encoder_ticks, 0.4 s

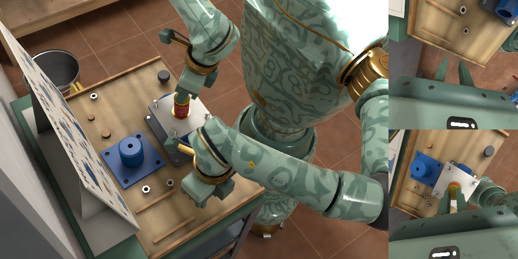R joints 131 5 -98 98 -110 115 -80, 434 0 180, 18 -21 -96, -76 -65 0, 15. L joints 114 44 -89 98 142 -122 18, 517 227 146, 0 1 -100, -98 -19 0, 27. Torso joints 257. Base. Camera 742 456 898, -33 -42 -84, -83 55 4
3538,2110,934,3164,799,3358,1143,15,3344,2551,1030,3158,3668,655,2248,27,257,0,0,2048

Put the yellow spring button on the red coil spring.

3525,2109,929,3174,792,3347,1159,0,3344,2551,1030,3159,3668,655,2249,27,257,0,0,2048
